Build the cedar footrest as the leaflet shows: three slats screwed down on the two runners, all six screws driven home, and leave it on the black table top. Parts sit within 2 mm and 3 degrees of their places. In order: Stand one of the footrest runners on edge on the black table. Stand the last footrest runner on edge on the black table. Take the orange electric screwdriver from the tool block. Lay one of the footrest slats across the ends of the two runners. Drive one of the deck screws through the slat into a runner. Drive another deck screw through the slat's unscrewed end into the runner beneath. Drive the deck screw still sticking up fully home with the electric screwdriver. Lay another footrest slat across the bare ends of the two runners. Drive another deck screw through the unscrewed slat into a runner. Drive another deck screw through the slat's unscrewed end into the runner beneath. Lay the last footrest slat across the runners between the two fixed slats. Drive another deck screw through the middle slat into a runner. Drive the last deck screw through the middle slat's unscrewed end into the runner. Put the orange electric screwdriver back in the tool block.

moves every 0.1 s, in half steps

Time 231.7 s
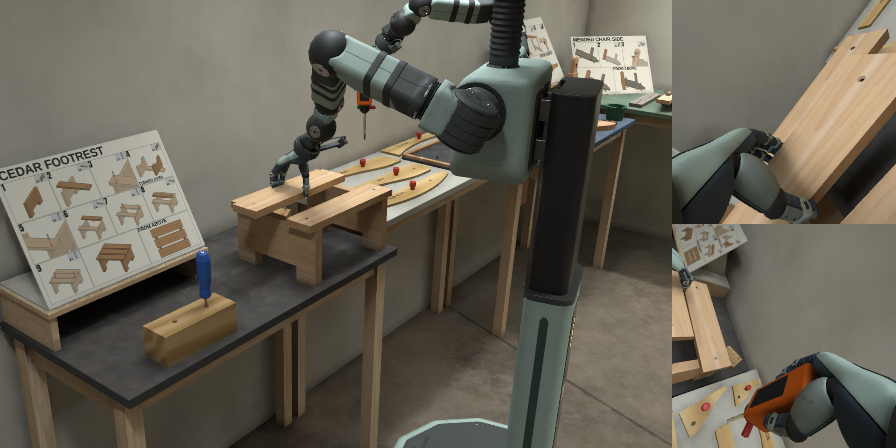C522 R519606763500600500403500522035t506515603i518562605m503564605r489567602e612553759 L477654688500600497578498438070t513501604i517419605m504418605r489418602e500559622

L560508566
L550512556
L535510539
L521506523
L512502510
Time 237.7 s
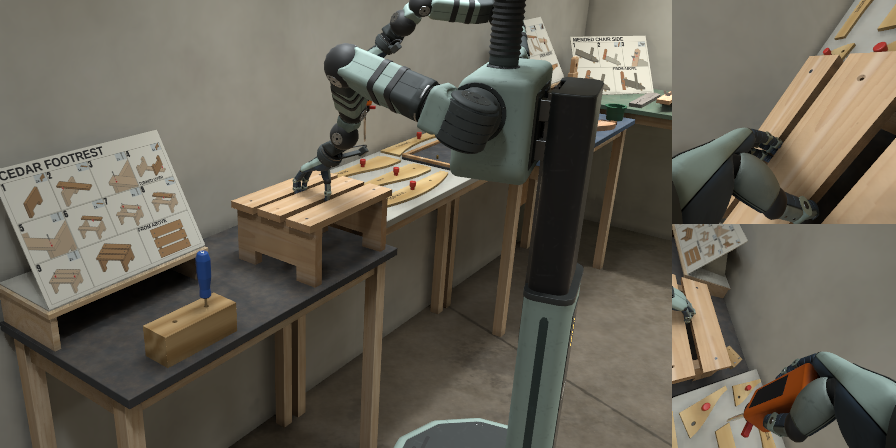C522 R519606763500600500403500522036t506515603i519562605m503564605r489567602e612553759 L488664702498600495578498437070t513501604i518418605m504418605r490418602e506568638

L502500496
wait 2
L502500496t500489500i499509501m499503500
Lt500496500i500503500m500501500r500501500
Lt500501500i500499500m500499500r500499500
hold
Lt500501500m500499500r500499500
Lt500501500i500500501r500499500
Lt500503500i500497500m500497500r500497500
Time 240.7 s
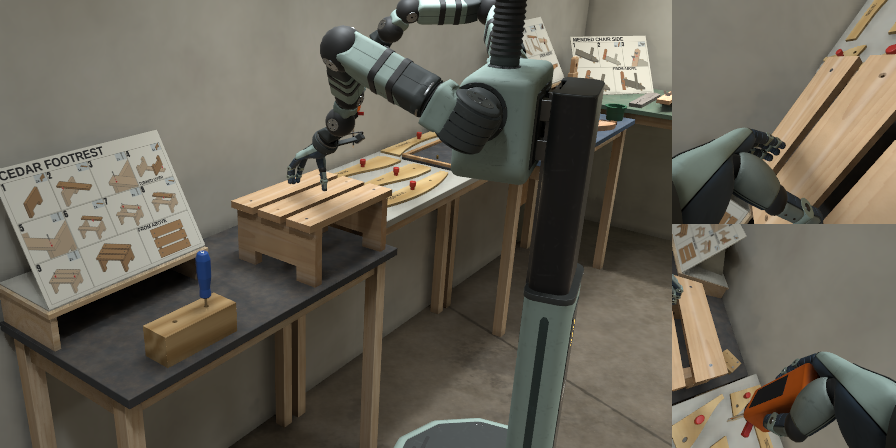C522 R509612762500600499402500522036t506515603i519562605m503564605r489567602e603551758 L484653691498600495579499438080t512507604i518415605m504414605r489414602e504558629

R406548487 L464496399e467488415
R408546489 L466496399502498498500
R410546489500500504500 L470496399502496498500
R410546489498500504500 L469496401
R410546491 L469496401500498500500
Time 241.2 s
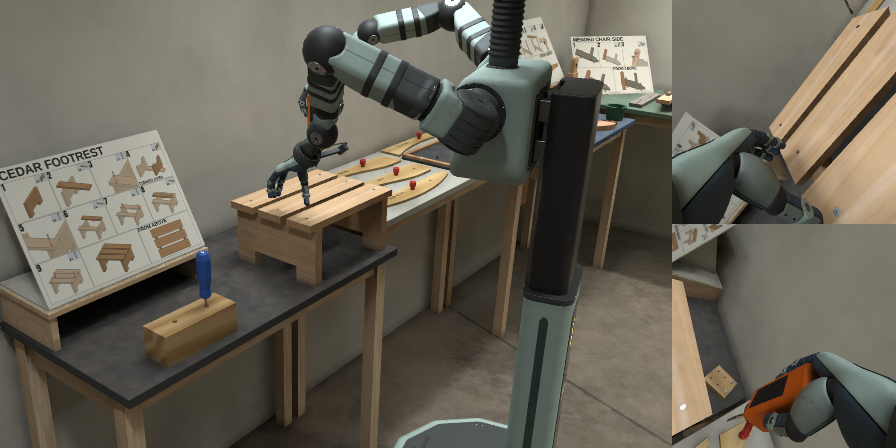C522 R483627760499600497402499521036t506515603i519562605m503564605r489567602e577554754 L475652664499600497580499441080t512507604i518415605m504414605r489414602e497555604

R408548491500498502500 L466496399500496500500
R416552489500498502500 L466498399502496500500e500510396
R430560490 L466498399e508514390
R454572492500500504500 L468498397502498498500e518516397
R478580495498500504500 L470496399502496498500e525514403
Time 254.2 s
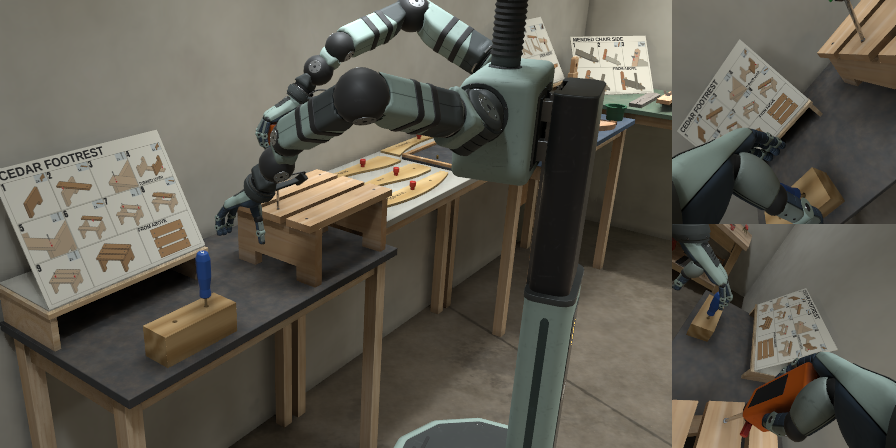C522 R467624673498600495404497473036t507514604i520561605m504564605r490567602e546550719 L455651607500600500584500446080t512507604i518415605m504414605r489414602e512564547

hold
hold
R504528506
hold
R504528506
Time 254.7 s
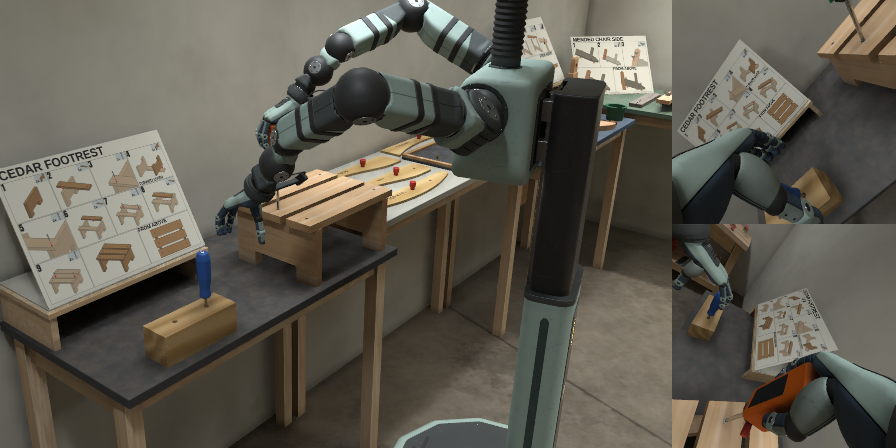C522 R467624673498600495404497473036t507514604i520561605m504564605r490567602e546550719 L455651607500600500584500446080t512507604i518415605m504414605r489414602e512564547

hold
hold
hold
R504528506
hold
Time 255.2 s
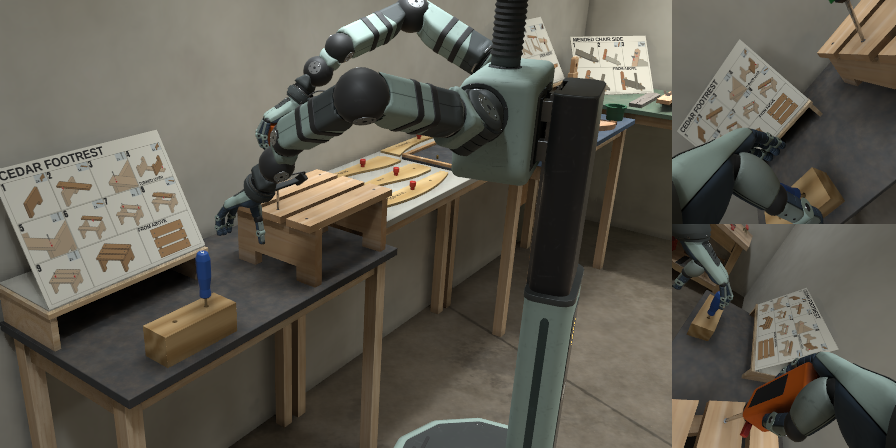C522 R467624673498600495404497473036t507514604i520561605m504564605r490567602e546551719 L455651607500600500584500446080t512507604i518415605m504414605r489414602e512564547

hold
hold
hold
hold
R504528506
hold
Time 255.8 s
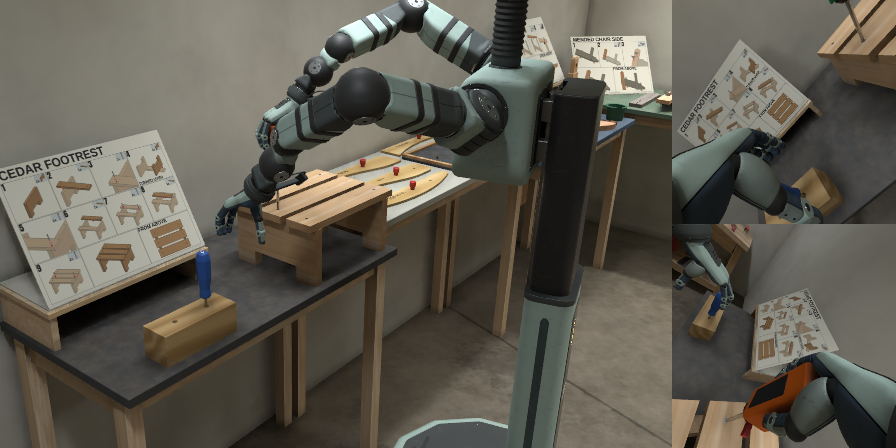C522 R467625673498600494404497473035t507514603i520561605m504564605r490567602e546551719 L455651607500600500584500446080t512507604i518415605m504414605r489414602e512564547

hold
R502530508
hold
hold
hold
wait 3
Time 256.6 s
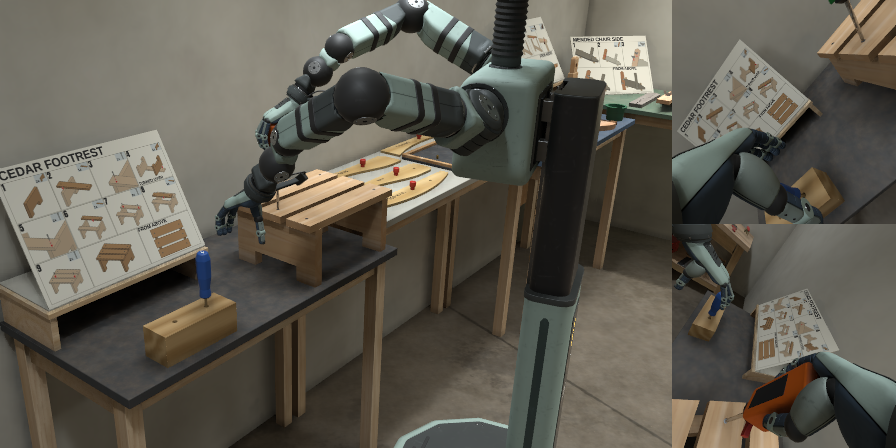C522 R467625673498600494404497472035t506514603i520561605m504564605r490567602e545551719 L455651607500600500584500446080t512507604i518415605m504414605r489414602e512564547

hold
hold
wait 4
R504532506
hold
hold
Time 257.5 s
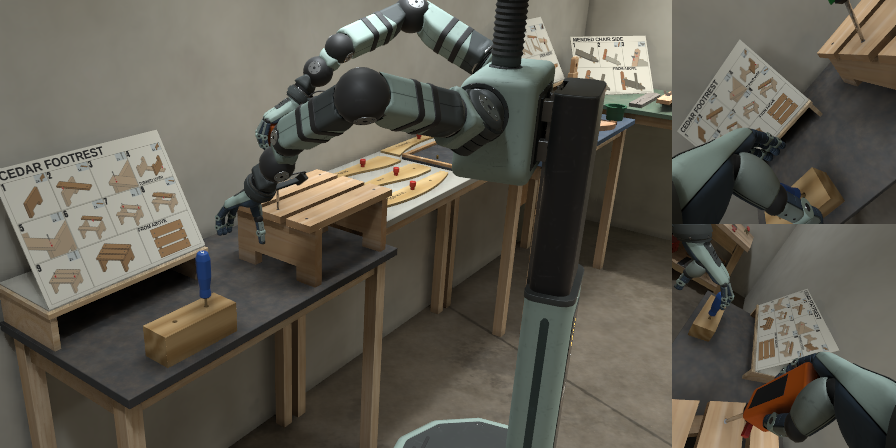C522 R467625672498600494404497472035t506514603i520561605m504564605r490567602e545551719 L455651607500600500584501446080t512507604i518415605m504414605r489414602e512564547

hold
R502528508
R502522508
R504514506
R504506504
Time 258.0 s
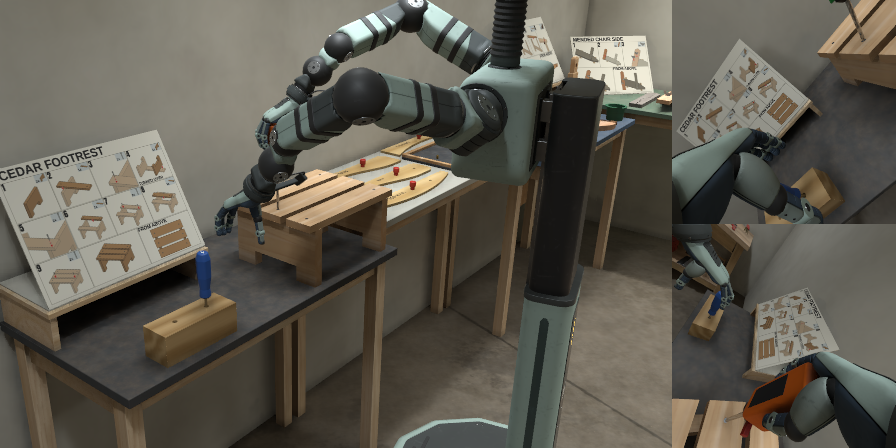C522 R466624673499600495404498473036t507515604i520561605m504564605r490567602e546550719 L454651607500600500584500446080t512507604i518415605m504414605r489414602e512564547

R504496502
R504486500
R502470500
R500460502
R500462502t507539485m500487496
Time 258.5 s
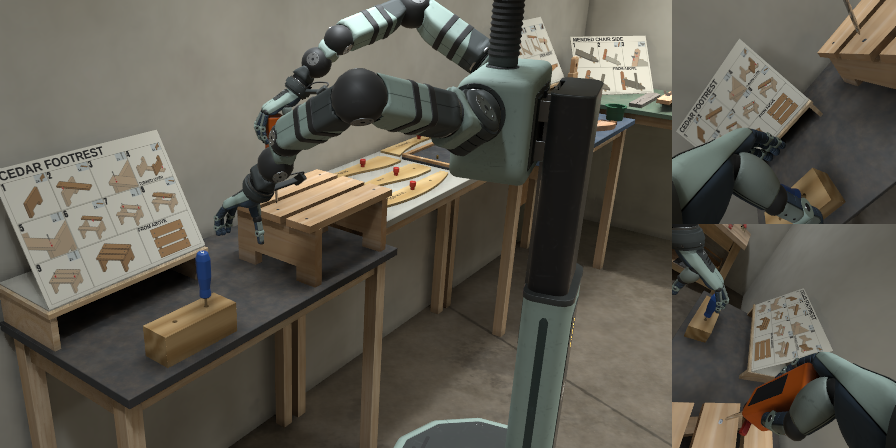C522 R466619673499600495403498474036t509515604i520562605m504564605r490566602e547547718 L454651607500600500584500446080t512507604i518415605m504414605r489414602e512564547

R500470504
hold
R502492502
hold
Rt506539485
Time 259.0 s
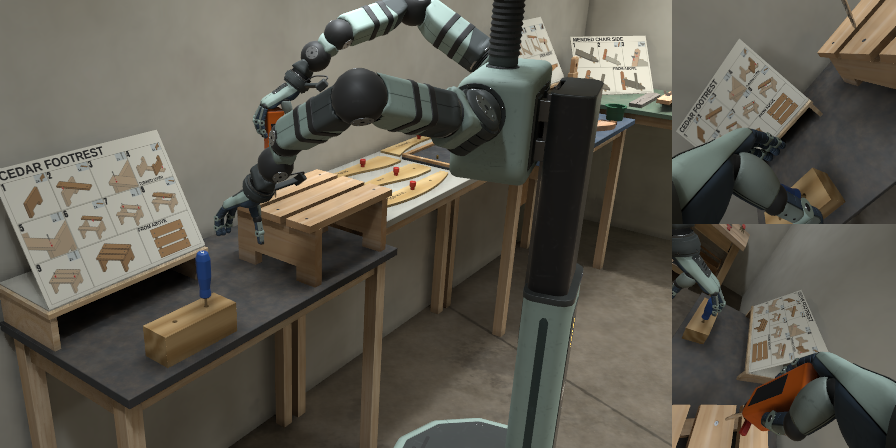C522 R465616673499600495403498474036t509515604i520562605m504564605r490566602e548546717 L454651607500600500584500446080t512507604i518415605m504414605r489414602e512564547

R504496504
R501494524500504500500
R498492548500510500500
R497488576500514502500e511506532
R495482596502518502500
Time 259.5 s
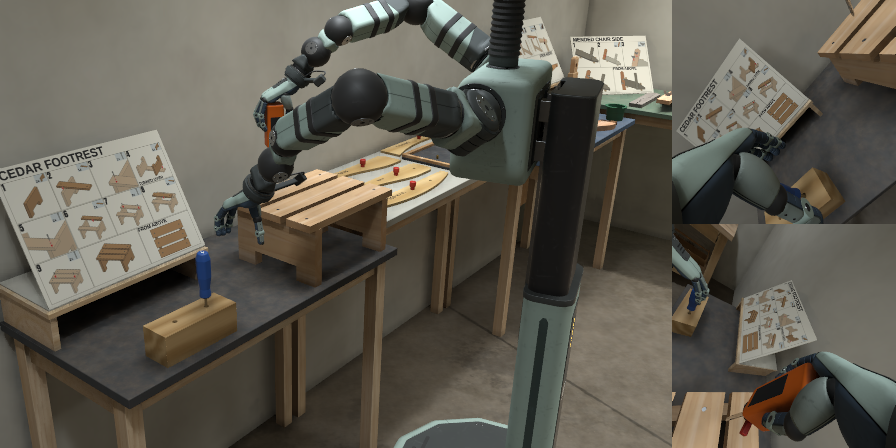C522 R464614686498600496402497483036t508515604i520562605m504564605r490567602e550546722 L454651607500600500584500446080t512507604i518415605m504414605r489414602e512564547

R494482608502522502500t505539485
R494482606502520502500
R494486604502520502500
R495494598502522502500
R495516594500522502500
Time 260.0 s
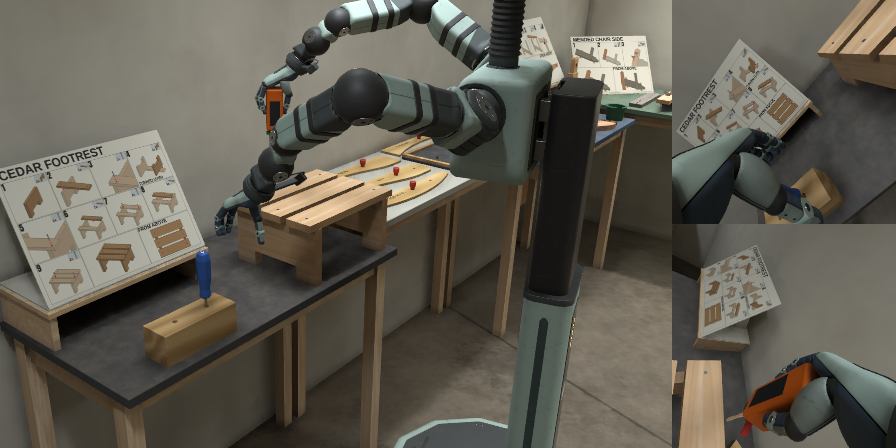C522 R461612714496600498400496503035t507515604i520562605m504564605r490567602e555546730 L454651607500600500584500446080t512507604i518415605m504414605r489414602e512564547

R495540588500520502500
R495558580500520500500
R495568576500522500500
R495574574502522502500e483556519
R495574574502522502500
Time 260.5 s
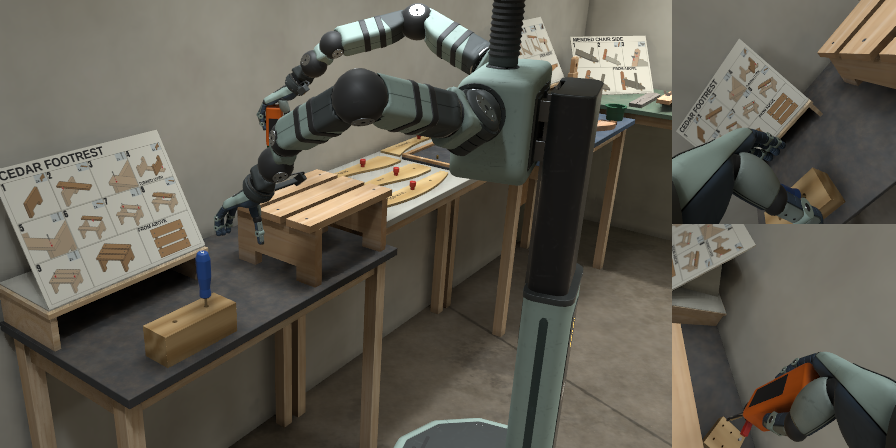C522 R459631736495600499403496523035t507515604i520562605m504564605r490567602e552557736 L454651607500600500584500446080t512507604i518415605m504414605r489414602e512564547

R497572574500520502500
R497572572500520502500
R497574574500522502500
R496570568502520502500
R498552554502514502500
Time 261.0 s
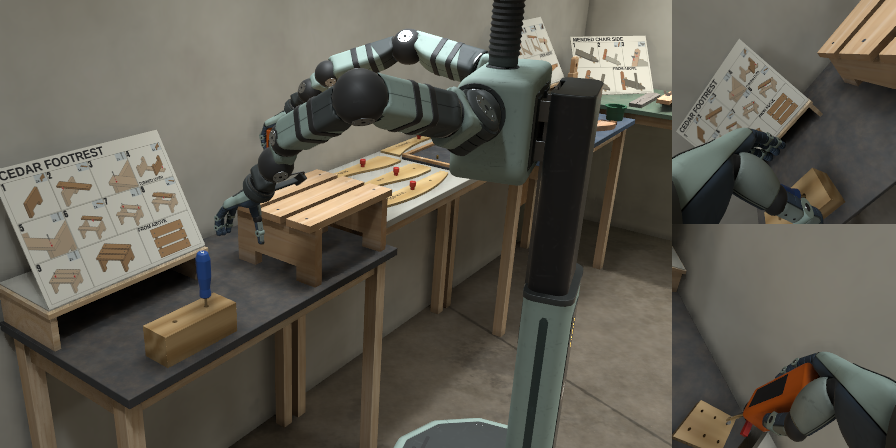C522 R457651756494600500409495541035t507515604i520562605m504564605r490567602e548573738 L454651607500600500584500446080t512507604i518415605m504414605r489414602e512564547

R501534536500510502500t506538486
R503512516
hold
hold
hold
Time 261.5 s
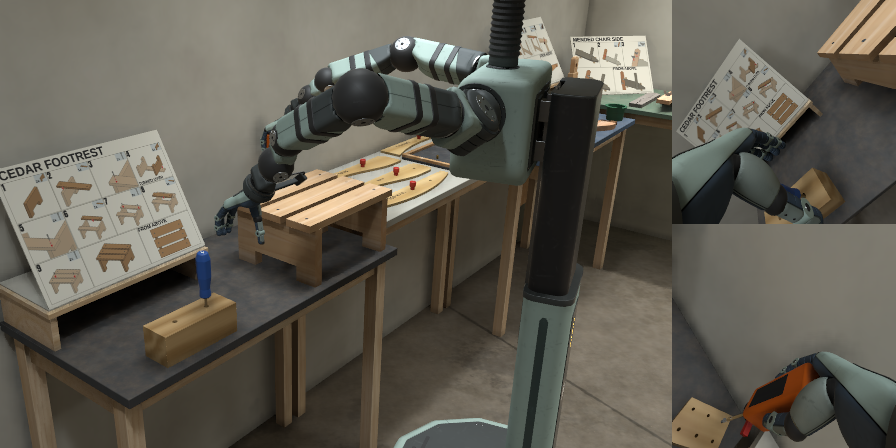C522 R457654759493600500410494543035t507515604i520562605m504564605r490567602e547578738 L454651607500600500584500446080t512507604i518415605m504414605r489414602e512564547

R502500498
R502504496
R504506498
R504506500
R504506500
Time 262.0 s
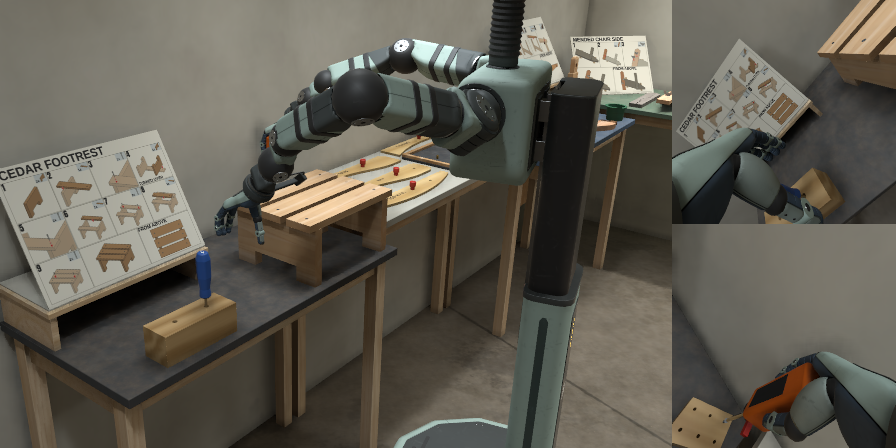C522 R456656758493600500410494543035t507515604i520562605m504564605r489567602e546579737 L454651607500600500584500446080t512507604i518415605m504414605r489414602e512564547

R504508500
R504508500
R504508500
hold
hold
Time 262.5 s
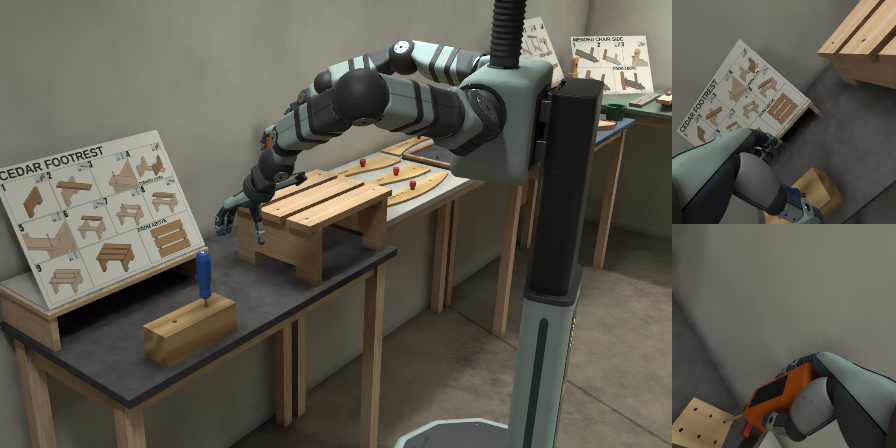C522 R456657758493600500410494543035t507515604i520561605m504564605r490567602e546580737 L454651607500600500584500446080t512507604i518415605m504414605r489414602e512564547

R506500502
R506492502
R504476502
R504458498
R506448498
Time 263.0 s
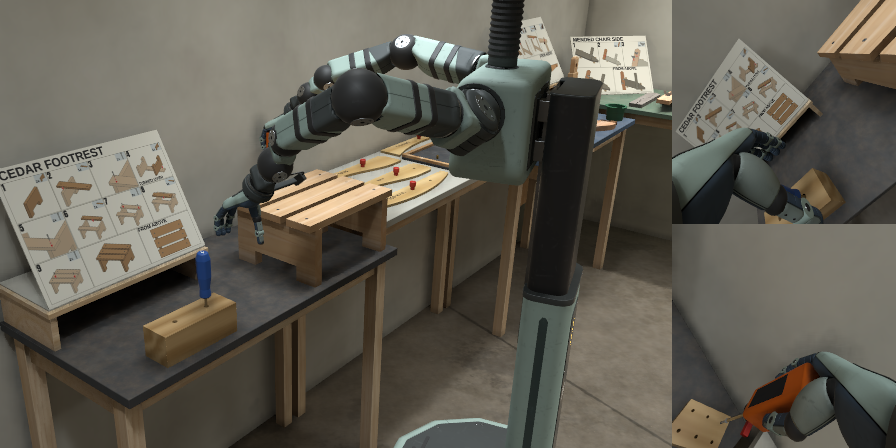C522 R456651758493600500410494543035t507515604i520562605m504564605r490567602e547576738 L454651607500600500584500446080t512507604i518415605m504414605r489414602e512564547

R506452498
R504466498
R502480500t505538486i498479494
R502490500
hold
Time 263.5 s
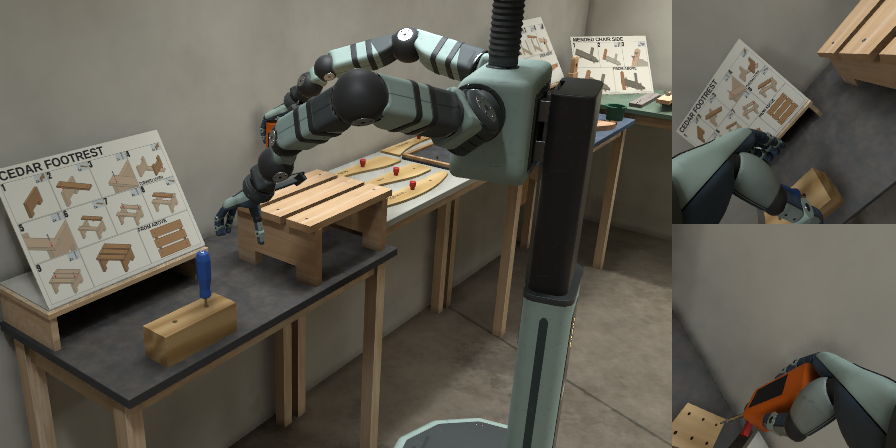C522 R456646758493600500410494543036t506515604i519562605m504564605r490567602e548572738 L454651607500600500584500446080t512507604i518415605m504414605r489414602e512564547

hold
hold
hold
R510476496500498500500t505537487i498480494m500488497r501495500
R518454491500496500500
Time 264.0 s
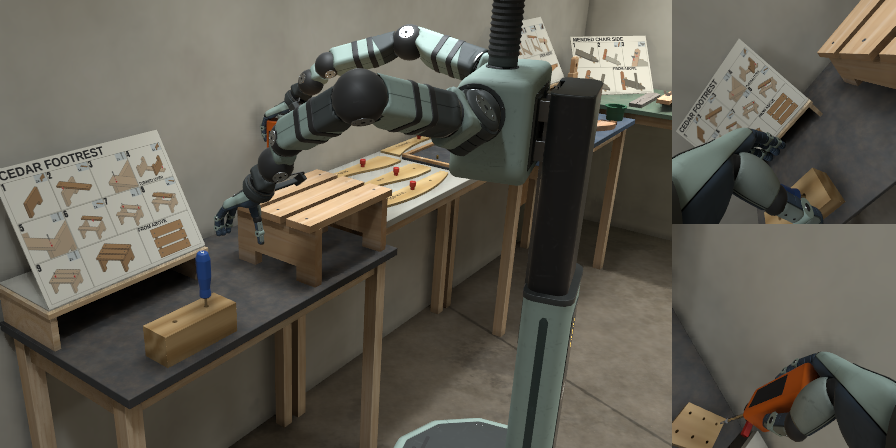C522 R457642758493600500410494542036t506515604i519562605m504564605r490567602e549570738 L454651607500600500584500446080t512507604i518415605m504414605r489414602e512564547

R526430487500494500500
R535412481500490498500e533448515
R537402479500490498500
R537404479498490498500
R541412475498490498500
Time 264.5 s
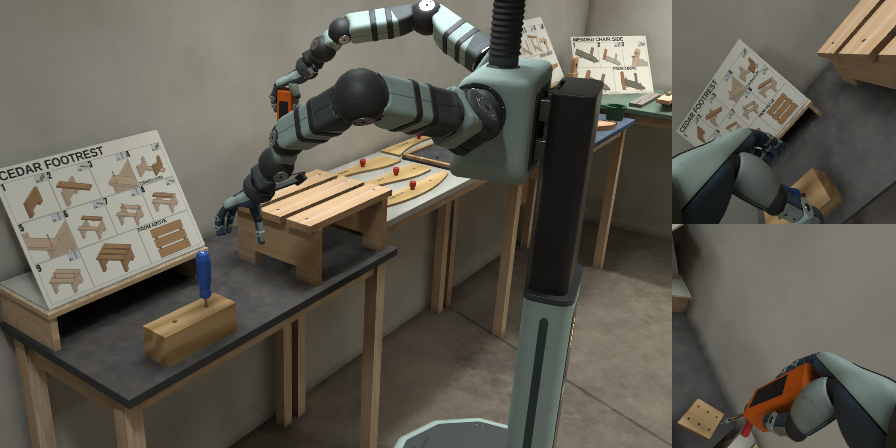C522 R466619753494600499406495535036t506515604i519562605m504564606r490567602e559555742 L454651607500600500584500446080t512507604i518415605m504414605r489414602e512564547

R547424472500490498500
R555440466500488500500
R565456460498488500500
R578474455498490498500
R584486451500490498500
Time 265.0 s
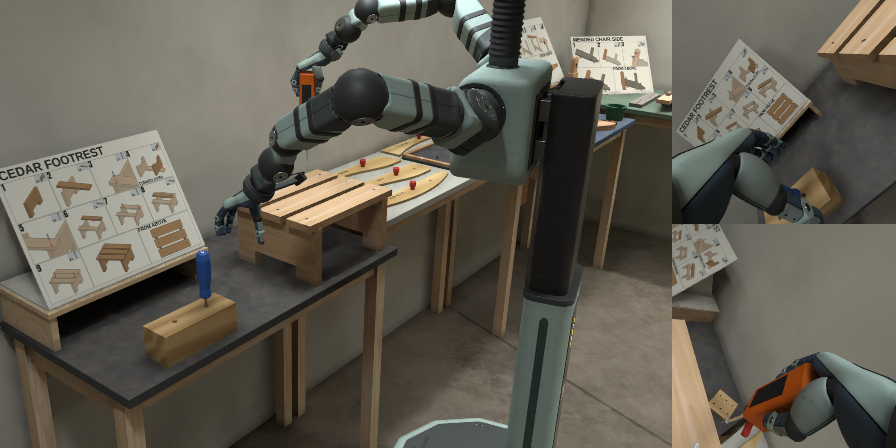C522 R483607742495600498403496525036t506515604i519562605m504564606r490567602e575544746 L454651607500600500584500446080t512507604i518415605m504414605r489414602e512564547

R586498449500490498500t504536487
R586508447498490498500e555502524
R582518449498490498500
R576526455500490498500
R559522464500492498500
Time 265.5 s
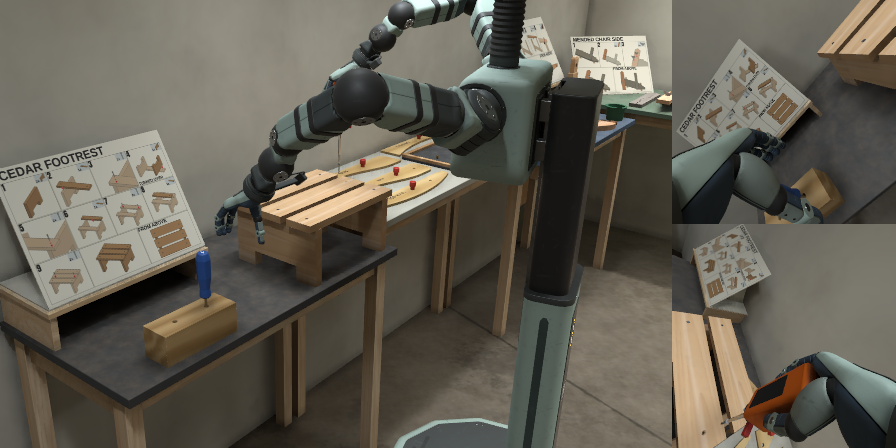C522 R504612728497600497401497516036t506515603i518562605m504564606r490567602e591544752 L454651607500600500584500446080t512507604i518415605m504414605r489414602e512564547

R539514477498494500500
R520506489
R506500496
hold
hold
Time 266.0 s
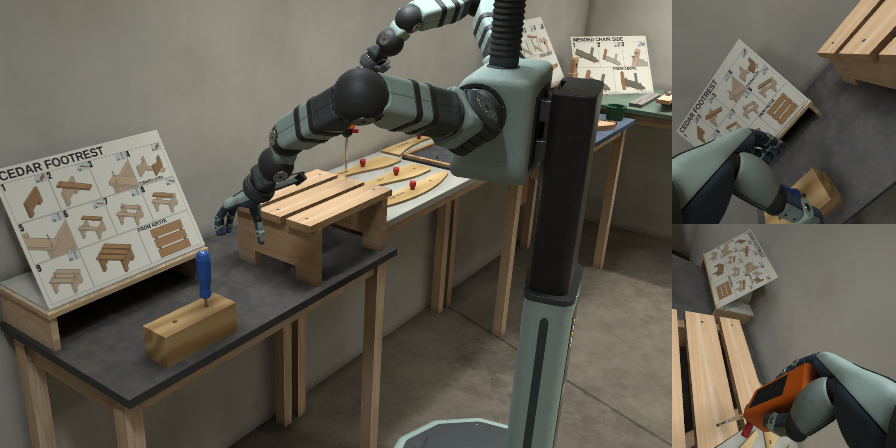C522 R508613726497600496401498514036t506515603i518562605m504564606r490567602e594545753 L454651607500600500584500446080t512507604i518415605m504414605r489414602e512564547

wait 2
R504500500
R506506498
R506512498
R504516498
R504518500
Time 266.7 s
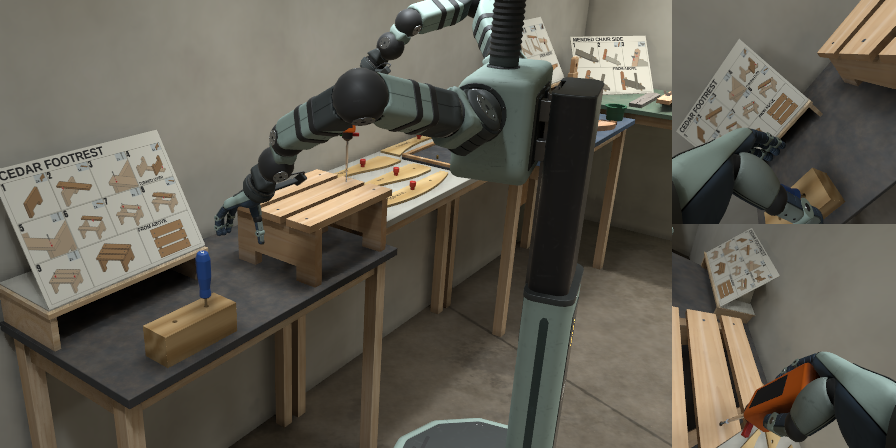C522 R508616726497600496401498514036t506515603i518562605m504564606r490567602e593546754 L454651607500600500584500446080t512507604i518415605m504414605r489414602e512564547

R504518500
R504516500t506536487r500495499
R502512500
R504512502
R504510502
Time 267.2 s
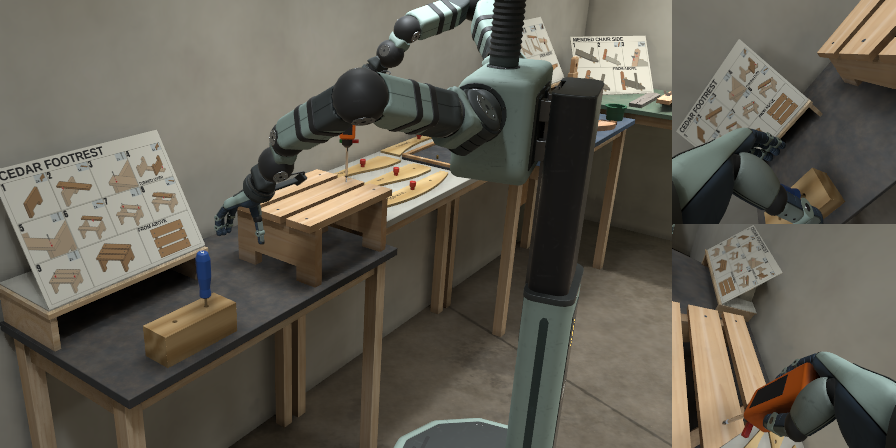C522 R508620726497600496401497514036t506515603i518562605m504564605r490567602e592547755 L454651607500600500584500446080t512507604i518415605m504414605r489414602e512564547

R504512502
R504514504
R504514504
R504516504
hold
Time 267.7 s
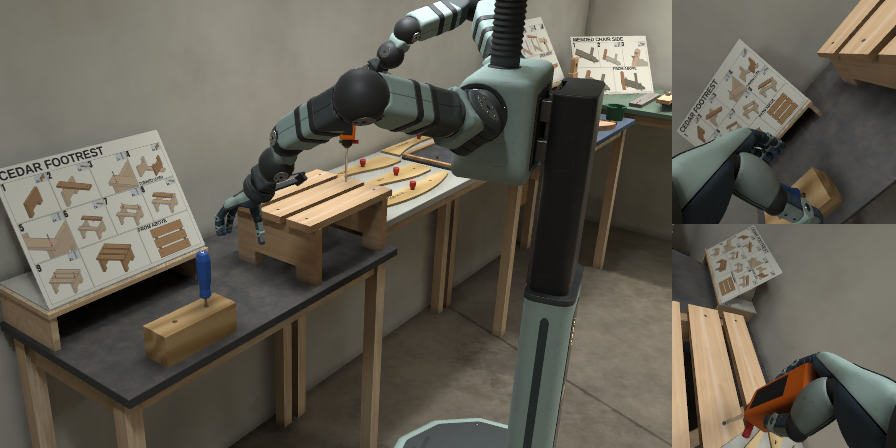C522 R508621726496600496401497514035t505515603i519561605m504564605r490567602e591548755 L455651607500600500584500446080t512507604i518415605m504414605r489414602e512564547

R504516504
hold
R506518504
R506518504
R506520504
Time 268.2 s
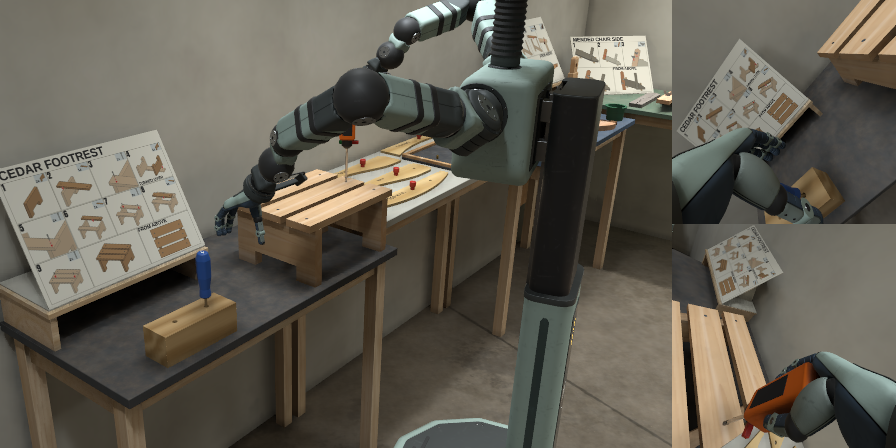C522 R508621726496600496401497514035t505515603i519561605m504564605r490567602e591548755 L455651607500600500584500446080t512507604i518415605m504414605r489414602e512564547

hold
R506520506
hold
R506520504
hold
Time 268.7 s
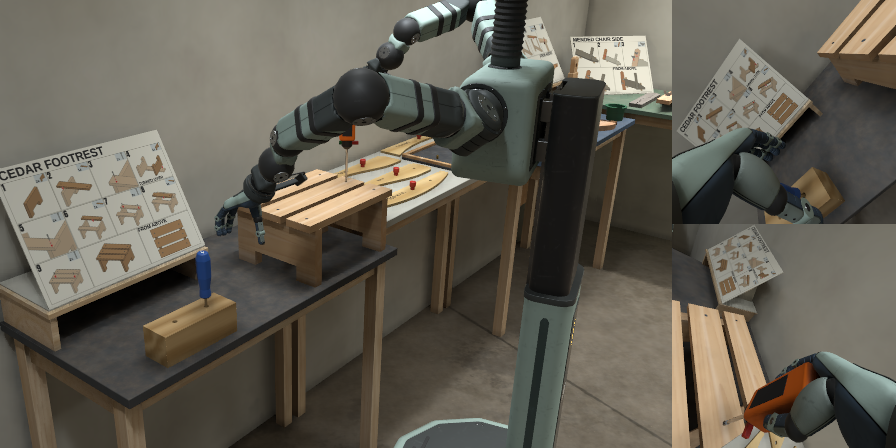C522 R508622726496600496401497514035t505515603i519561605m504564605r490567602e591548755 L455651607500600500584500446080t512507604i518415605m504414605r489414602e512564547

hold
hold
hold
hold
Rt508537487i499481494r500495500
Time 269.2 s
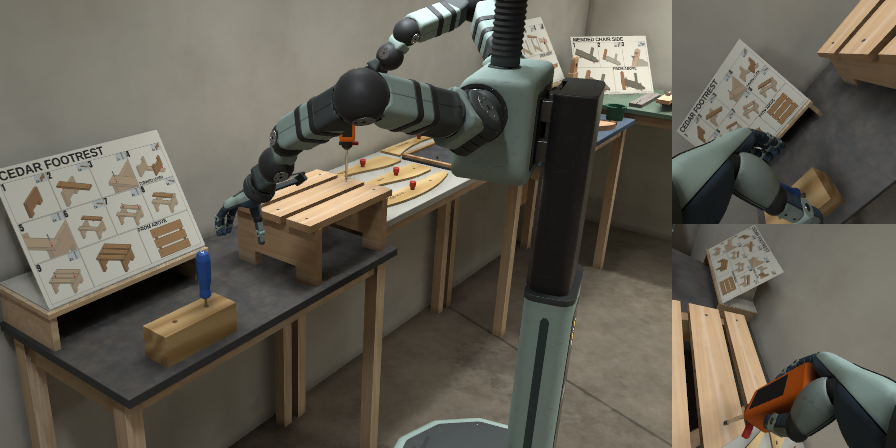C522 R508622726496600496401497513035t505515603i519561605m504564605r490567602e591548755 L455651607500600500584500446080t512507604i518415605m504414605r489414602e512564547

R508518506
R508520506
R508522506
hold
R506522504t510538486i498481494
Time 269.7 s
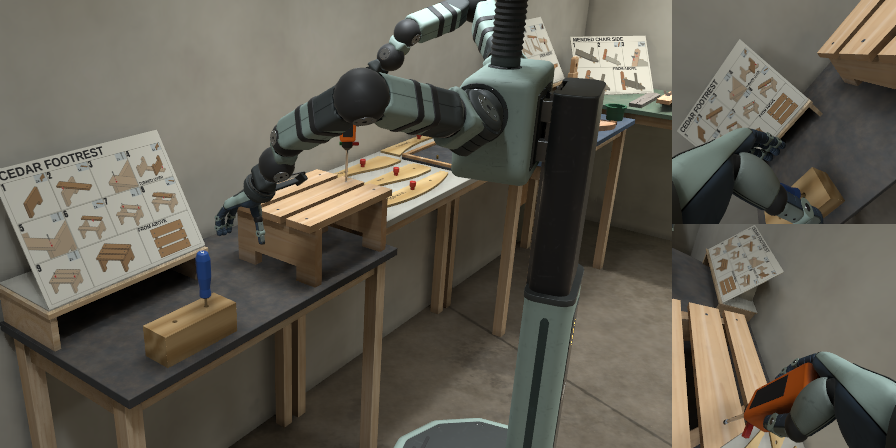C522 R508622726496600496401497513035t505514603i519561605m504564605r489567602e591549756 L455651607500600501584500446080t512507604i518415605m504414605r489414602e512564547

R506524504500502498500
hold
R506524506
hold
R508524506
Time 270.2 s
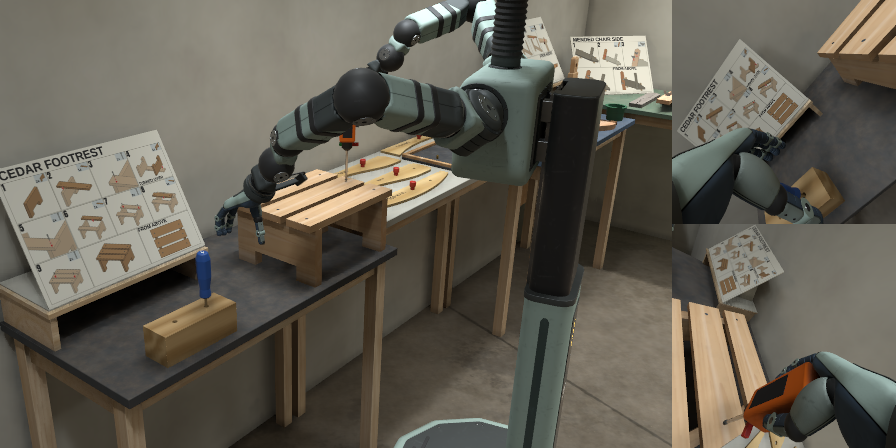C522 R508623726496600497401496513036t506514603i519561605m504564605r489567602e591549755 L455651607500600501584500446080t512507604i518415605m504414605r489414602e512564547

R508524506
R506524506
R506526506
hold
hold
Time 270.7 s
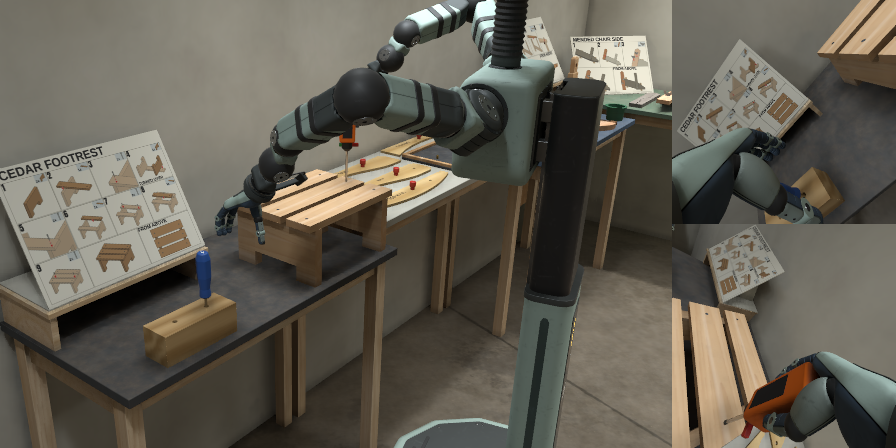C522 R508623726496600497401496513036t506514603i519561605m504564605r489567602e591549756 L455651607500600501584500446080t512507604i518415605m504414605r489414602e512564547

hold
R508526506
hold
hold
R506526506
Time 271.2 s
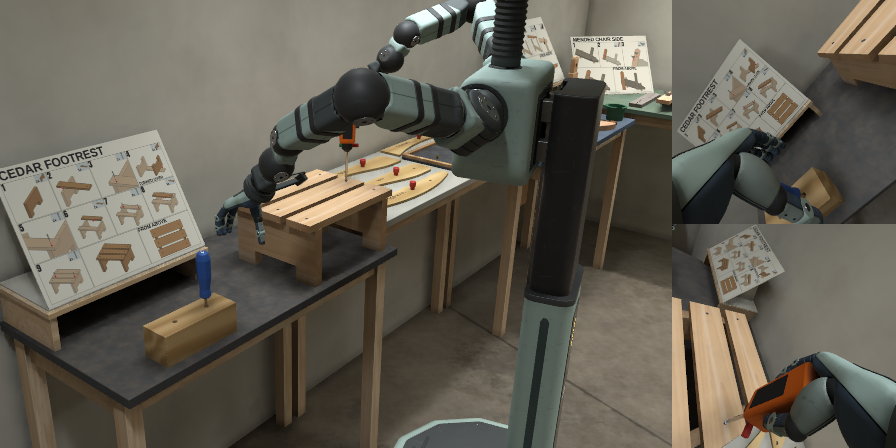C522 R508624726496600497401496513035t506514603i519561605m504564605r489567602e591549756 L455651607500600500584500446080t512507604i518415605m504414605r489414602e512564547

hold
hold
R508526506
hold
R508526508
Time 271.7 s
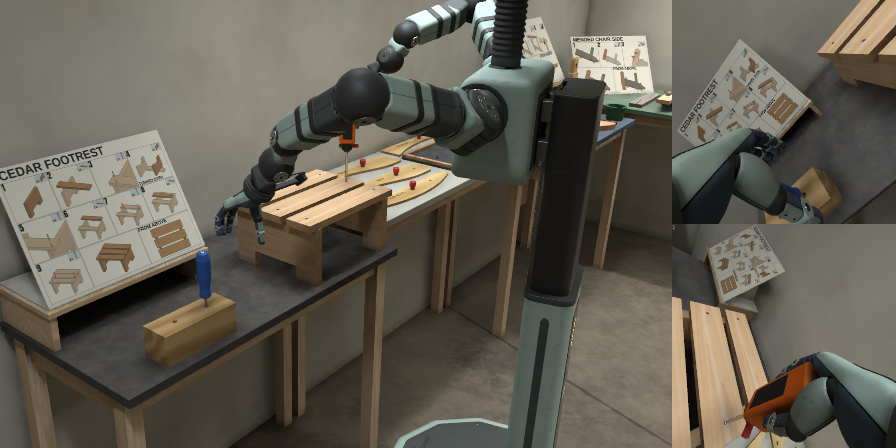C522 R508624726496600497401496513035t506514603i519561605m504564605r489567602e591549756 L455651607500600501584500446080t512507604i518415605m504414605r489414602e512564547

hold
R508526506
hold
hold
R506526506
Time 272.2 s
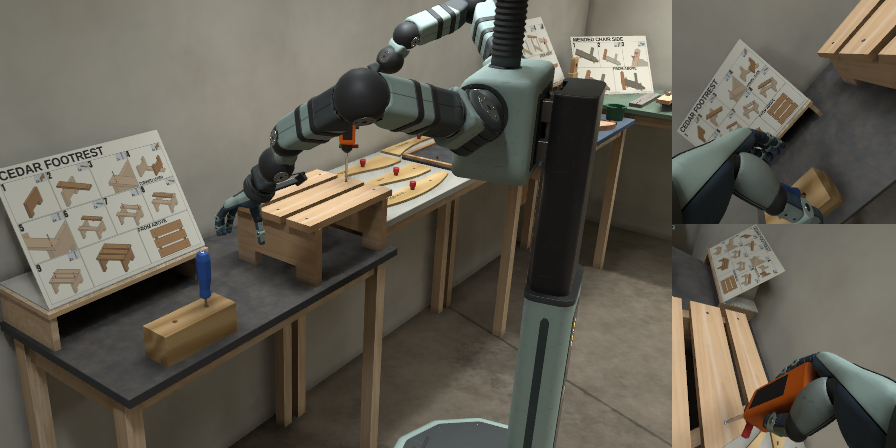C522 R508624726496600496401496513035t506514603i519561605m504564605r489567602e591549756 L455651607500600501584500446080t512507604i518415605m504414605r489414602e512564547

hold
R508526506
hold
Rt510539486i498480494r500494499
hold
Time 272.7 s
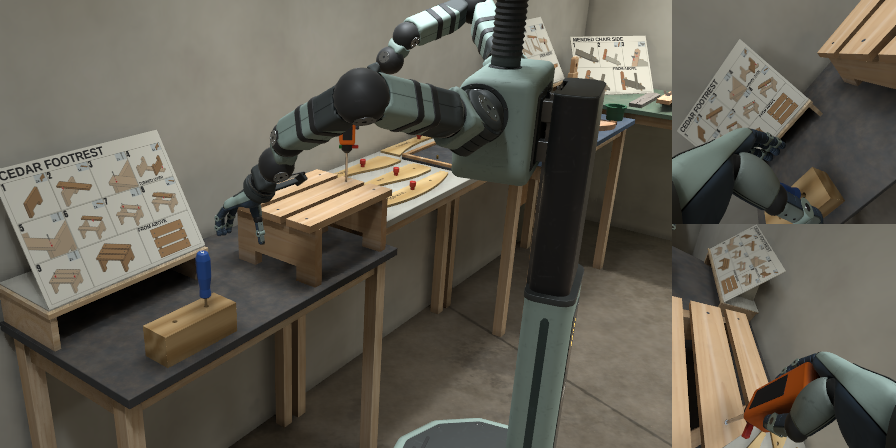C522 R508624726496600496401496513035t506514603i518561605m504564605r489567602e590550756 L455651607500600501584500446080t512507604i518415605m504414605r489414602e512564547

R508526508
hold
hold
hold
R508528508
hold
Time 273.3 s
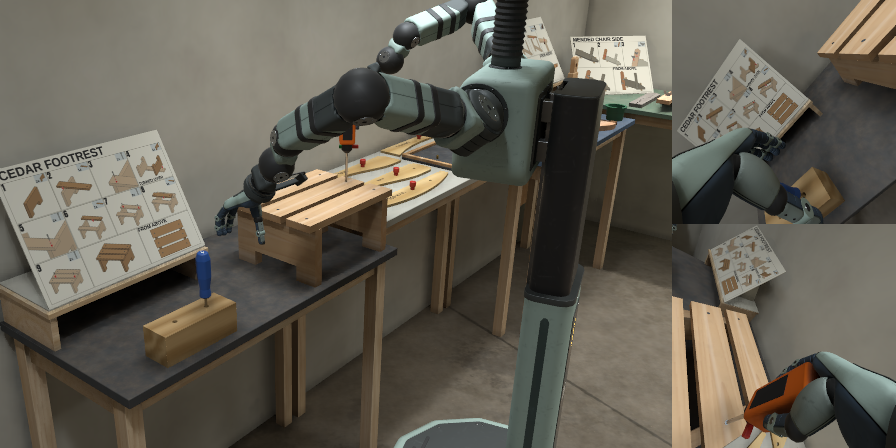C522 R508624726496600496401496512035t505514603i518561605m504564605r489567602e591550756 L455651607500600501584500446080t512507604i518415605m504414605r489414602e512564547

hold
hold
R506530508
hold
hold
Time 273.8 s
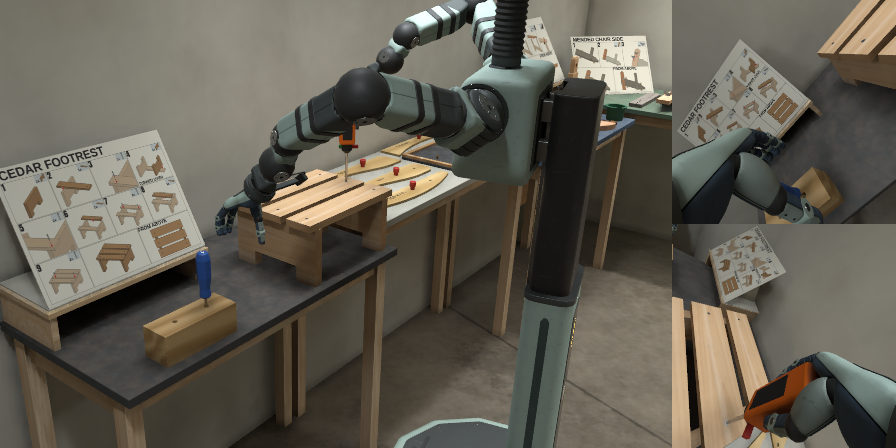C522 R508624726496600496401496512035t505514603i518561605m504564605r489568602e591550756 L455651607500600501584501446080t512507604i518415605m504414605r489414602e512564547

R508530508
hold
hold
R508530508
hold
R508532508
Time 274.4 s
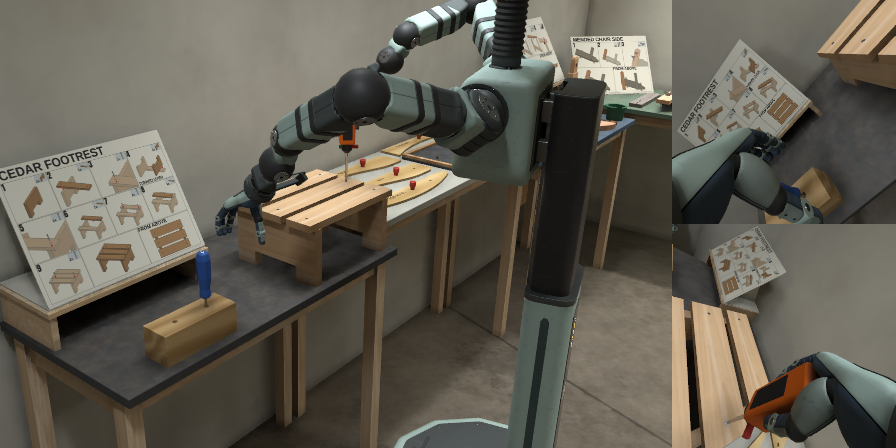C522 R508624726496600496401496512035t505514603i518561605m504564605r489568602e591550756 L455651607500600501584500446080t512507604i518415605m504414605r489414602e512564548

hold
hold
R508528508
R506522506
R506514506
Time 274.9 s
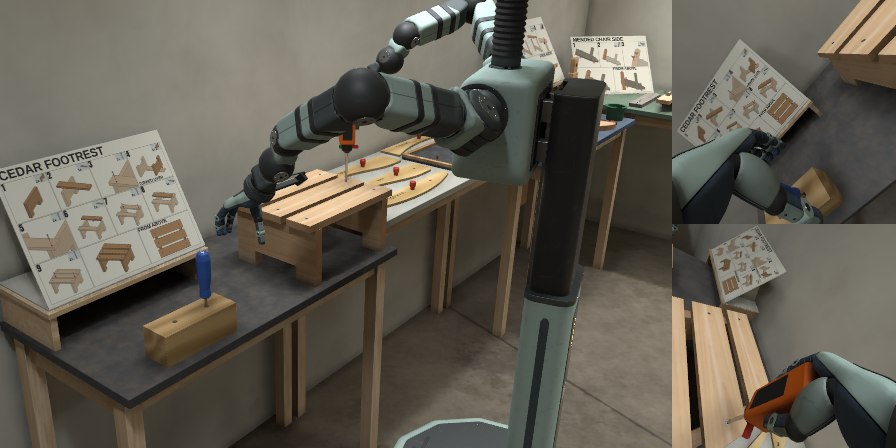C522 R508624726496600496401497512036t506515603i518561605m504564605r489568602e590550756 L455651607500600500584500446080t512507604i518415605m504414605r489414602e512564547

R506506504
R506496500
R504486498e498496498
R502472500
R500462502t507538486m500488496
